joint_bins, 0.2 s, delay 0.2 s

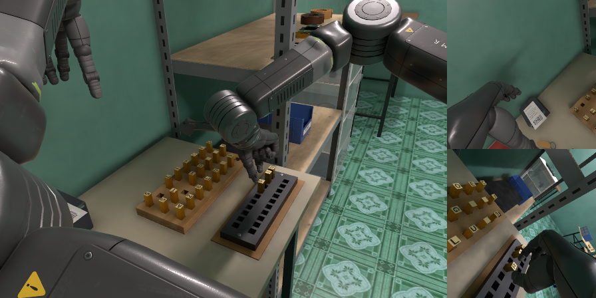R joints 117 13 -116 92 89 -105 136, 502 -131 860, -14 -11 -98, 39 -92 5, 11, tips 15 28 124, 15 65 126, 7 43 69, -10 41 61, -21 40 55. L joints 115 27 -66 72 68 -98 40, 620 162 1133, 0 0 -100, -100 0 0, 96, tips 15 12 123, 21 -106 124, 4 -106 125, -13 -107 122, -28 -104 102. Torso joints 191. Base. Camera 139 345 1283, 60 -61 -51, -73 -68 -5

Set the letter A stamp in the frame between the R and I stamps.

131 134 127 144 102 157 90 25 128 128 128 128 128 128 128 128 128 128 128 128 128 128 128 128 128 127 128 129 129 128 255 128 128 128 128 128 128 128 128 128 128 128 128 128 128 128 129 128 128 128
